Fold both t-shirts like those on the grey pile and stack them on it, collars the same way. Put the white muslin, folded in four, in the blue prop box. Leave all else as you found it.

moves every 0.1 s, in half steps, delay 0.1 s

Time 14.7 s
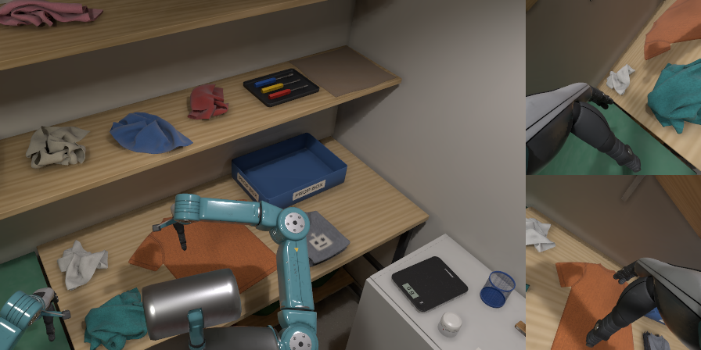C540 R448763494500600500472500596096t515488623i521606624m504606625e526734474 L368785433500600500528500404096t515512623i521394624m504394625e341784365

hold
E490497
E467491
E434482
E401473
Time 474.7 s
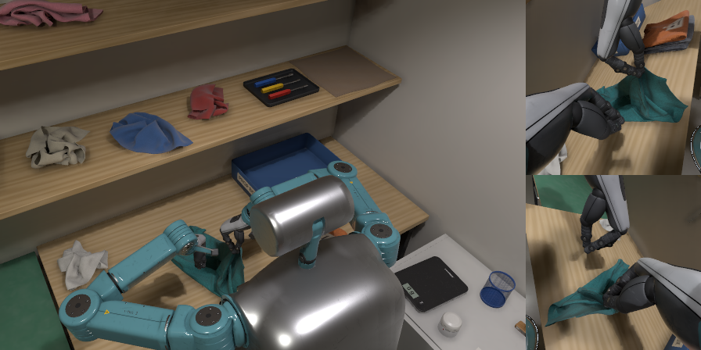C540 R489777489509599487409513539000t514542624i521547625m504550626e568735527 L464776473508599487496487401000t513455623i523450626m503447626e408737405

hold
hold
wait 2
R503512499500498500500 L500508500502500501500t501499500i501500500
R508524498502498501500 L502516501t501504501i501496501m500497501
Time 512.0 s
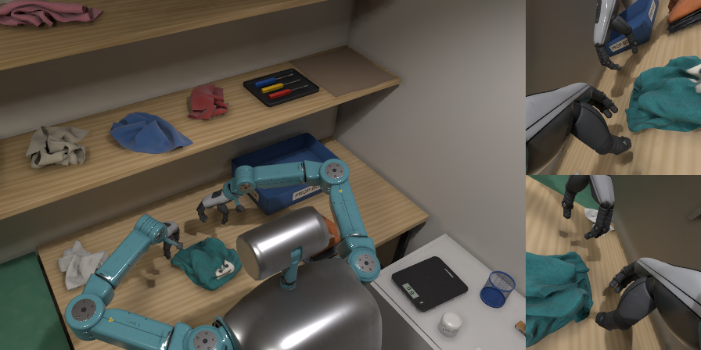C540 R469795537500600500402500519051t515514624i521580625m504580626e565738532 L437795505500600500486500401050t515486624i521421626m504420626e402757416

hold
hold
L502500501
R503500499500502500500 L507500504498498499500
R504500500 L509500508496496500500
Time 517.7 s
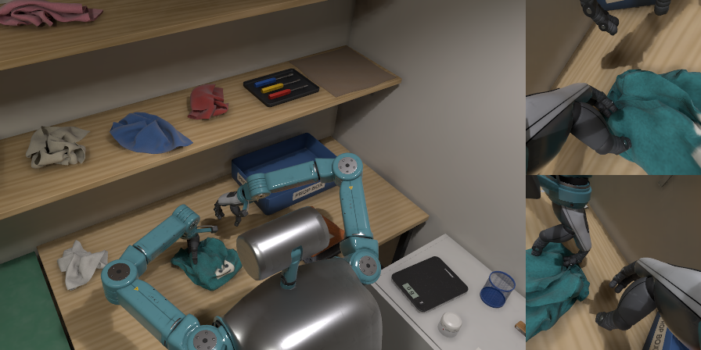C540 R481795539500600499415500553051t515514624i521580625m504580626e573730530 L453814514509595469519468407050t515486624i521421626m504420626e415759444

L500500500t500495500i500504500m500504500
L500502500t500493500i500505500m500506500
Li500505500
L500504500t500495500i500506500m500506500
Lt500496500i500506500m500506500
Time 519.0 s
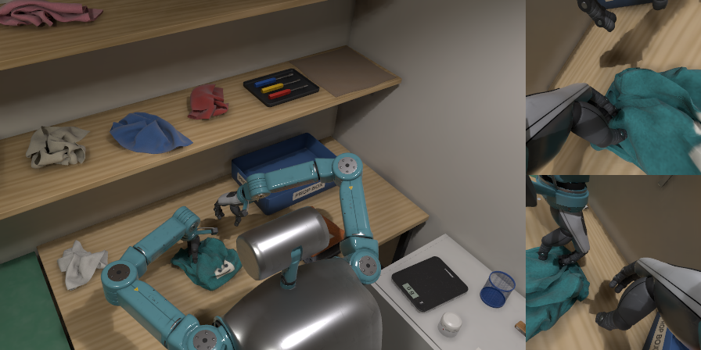C540 R481795539499600499415500553051t515514624i521580625m504580626e573730530 L453816514509595469519468407015t515470625i521440626m504440626e415760444

L503502499t500495500i500507500m500506500
Lt500494500i500507499m500506499
L500504500t500494500i500508498m500507499
Lt500493499m500506499
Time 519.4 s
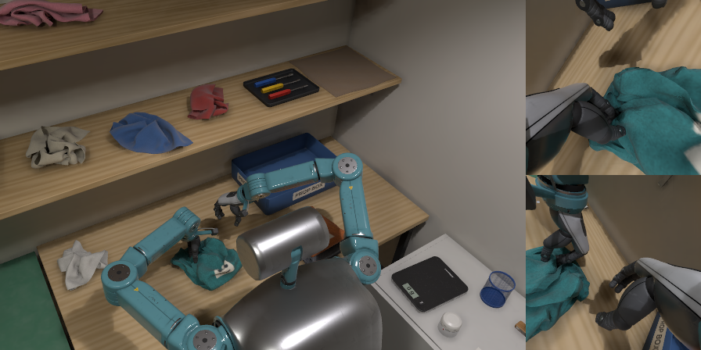C540 R481795539499600499415500553051t515514624i521580625m504580626e573730530 L454817514509595469520468407003t515465625i521447626m504448626e415760444

Lt500495499i499504499m500502500
Lt501483494i498511496m500505497
Lt503470487i497520491m501509494
Lt505461481i497526487m501512493
hold
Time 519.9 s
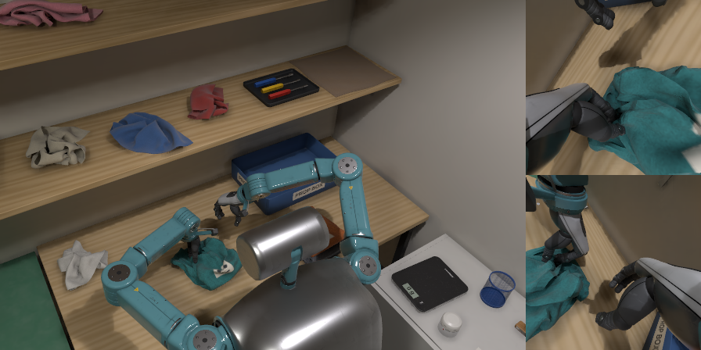C540 R481795539499600499415500553051t515514624i521580625m504580626e573730530 L453817514509595469519468407000t515463625i521449626m504452625e415760444

Lt504463481
hold
hold
L498492499503500502500
L496484500505500503500
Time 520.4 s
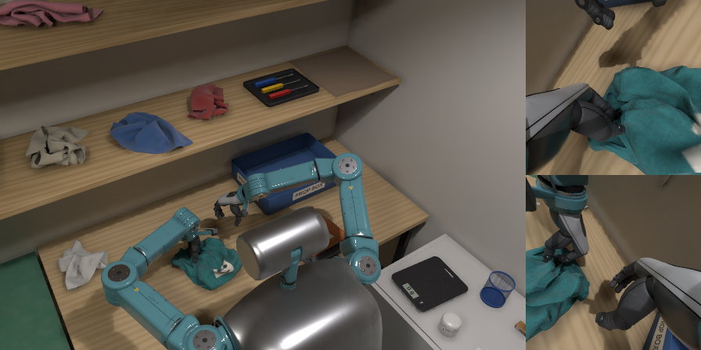C540 R481795539499600499415500553051t515514624i521580625m504580626e573730530 L453817514509595469519468407000t516463625i521449626m506452625e415760444

L491480499508498503500
L488478500508498503500
L487478499508500503500
L485480498508502503500
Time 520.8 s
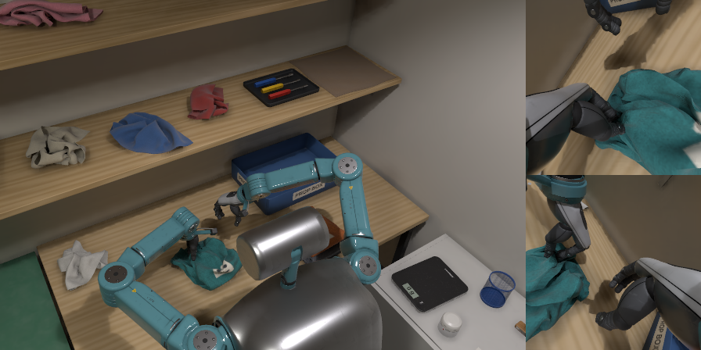C540 R481795539499600499415500553051t515514624i521580625m504580626e573730530 L452813514507596474521473406000t516463625i521449626m506452625e414759441

L482480498508502503500
L479480499506502501500
L478482498506504501500
L478484498507504500500
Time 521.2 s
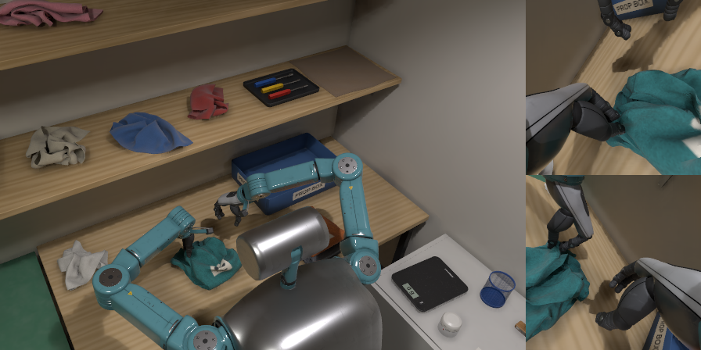C540 R481795539499600499415500553051t515514624i521580625m504580626e573730530 L448809514505598479520478404000t516463625i521449626m506452625e411757438

L477486500507504500500
L478488501506504501500
L479490499506502501500
L482492498
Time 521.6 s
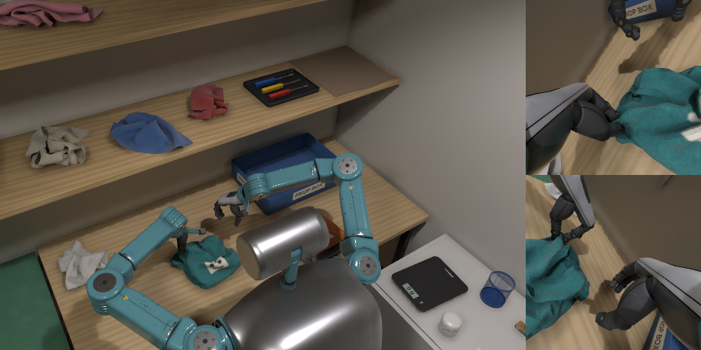C540 R481795539499600499415500553051t515514624i521580625m504580626e573730530 L443806514504599484517483403000t516463625i521449626m506452625e409757434

L488496500
hold
hold
hold
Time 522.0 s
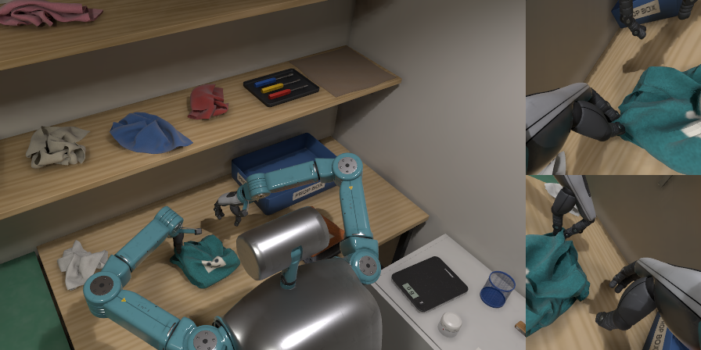C540 R481795539499600499415500553051t515514624i521580625m504580626e573730530 L441805514504599485517485403000t516463625i521449626m506452625e408757432

hold
R498500499
R495500497499502497500 L500500500502502501500
R493500493498502496500
R491500492498502496500 L500500500500500500500
R490502494498502496500
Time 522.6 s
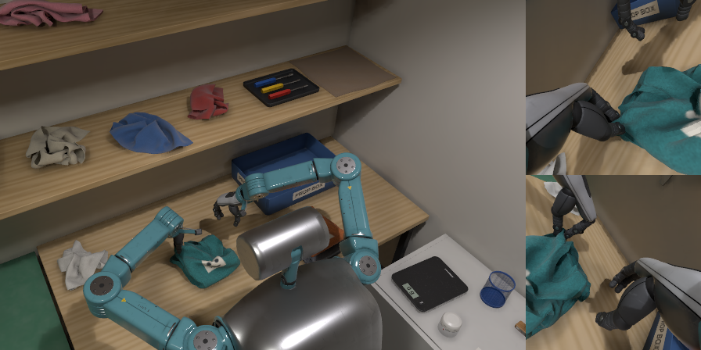C540 R480795538501600499415502553051t515514624i521580625m504580626e572729530 L441805514503599486516486402000t516463625i521449626m506452625e408757432

R490502494498502496500 L500500500
R490500494498502496500
R491500492496502495500
R491502492496502495500
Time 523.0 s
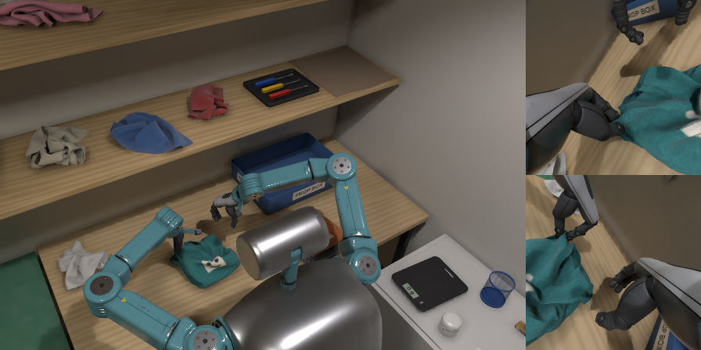C540 R478795537504600497416505554051t515514624i521580625m504580626e568729529 L441805514503599486516485402000t516463625i521449626m506452625e408757432

R490502494498502496500
R490502494498502496500
R490500494496502495500
R492502495496504495500
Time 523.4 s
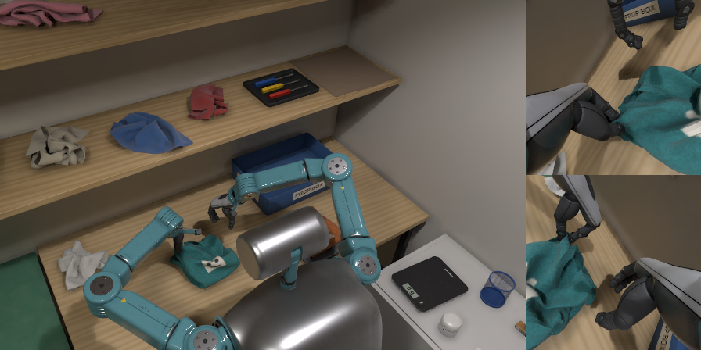C540 R476795535507600494417509556051t515514624i521580625m504580626e564729529 L441805513503599486516485402000t516463625i521449626m506452625e408757432

R492502495496504495500
R490502494496502495500
R490502494496502495500
R491504492496502495500
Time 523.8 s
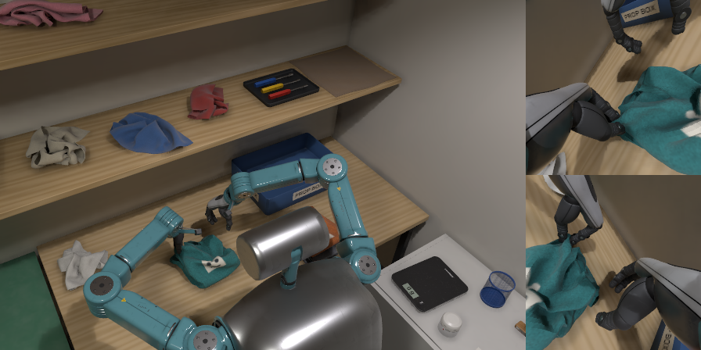C540 R474796533511599491419514557051t515514624i521580625m504580626e561729528 L441805513503599486516485402000t516463625i521449626m506452625e408757432

R491504492496504495500
R490504494497504493500
R492504495495504492500
R492506495495504492500
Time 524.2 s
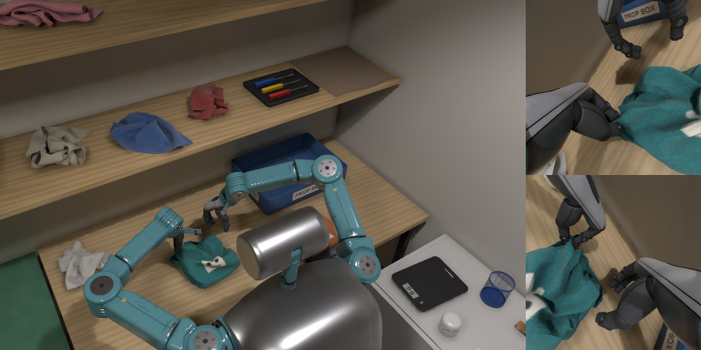C540 R472797532515598488421519558051t515514624i521580625m504580626e557730527 L441805514503599486516485402000t516463625i521449626m506452625e408757432

R493506493495504492500
R494508494494502494500
R495510497496502495500
R495510497498502496500
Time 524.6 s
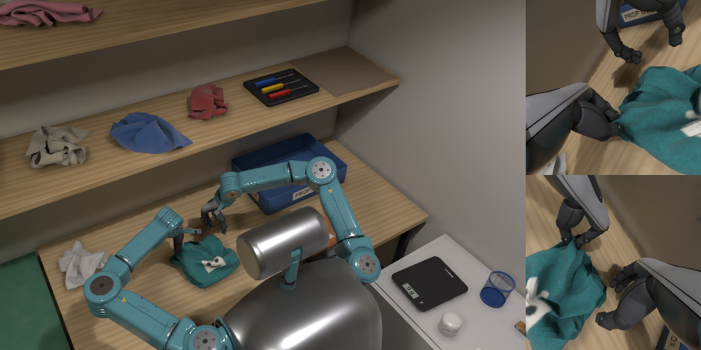C540 R471798530520597484424525560051t515514624i521580625m504580626e552731527 L441805513503599486516485402000t516463625i521449626m506452625e408757432

R495510497499504497500
R498510496499504497500
R498510496498502496500e489500495
R497512498498502496500e487500494
